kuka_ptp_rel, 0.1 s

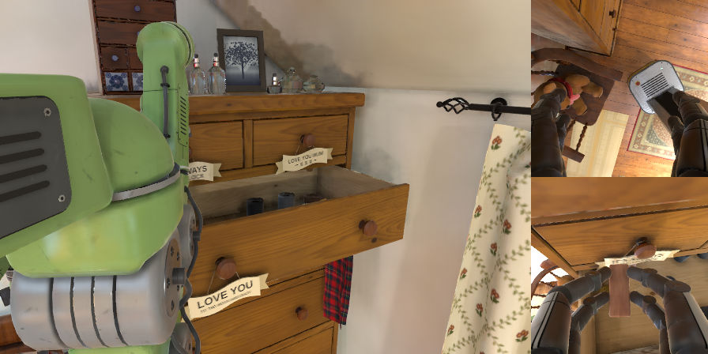R joints -19 20 97 43 79 -154 148, 552 35 1475, 56 42 -71, 61 -79 1, 17, tips 19 -17 146, 18 16 146, -18 20 148, -18 -21 148. L joints 3 -61 79 105 110 163 160, 335 211 1087, 10 -6 -99, -56 -83 -1, 126, tips 18 74 147, 18 -74 147, -18 -74 147, -18 74 147. Torso joints 842. Camera -129 -388 1608, 93 25 -28, 26 -96 1

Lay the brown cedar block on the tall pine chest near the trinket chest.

R: PTP_REL {A1 -1.08, A2 4.68, A3 -0.44, A4 -2.81, A5 -1.77, A6 0.35, A7 0.54}
R: GRIP(17.6)
R: SET_middle({middle_x 0.0, middle_y -1.5, middle_z -0.7})
R: SET_ring({ring_x 0.0, ring_y 0.9, ring_z -0.9})
